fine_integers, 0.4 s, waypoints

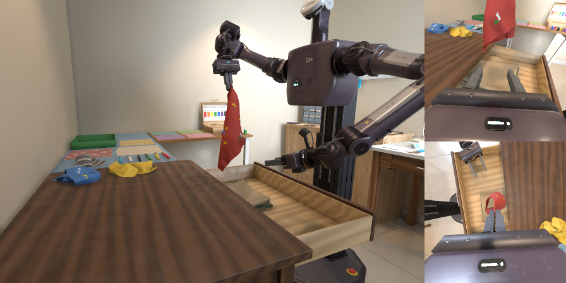R 484 -58 504, 1 38 -92, 100 -4 -1, 2. L 415 174 226, 32 -91 -28, -94 -33 -1, 55. Base. Camera 957 872 451, -38 -91 -17, -92 39 0
48389,-5796,50433,-20528,-19639,-3996,187,41492,17355,22647,16904,-12068,12764,5531,0,0,0

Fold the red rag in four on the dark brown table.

48022,-5590,50483,-20181,-19981,-3969,0,41575,17046,22447,16846,-11848,12880,5531,23,2,1
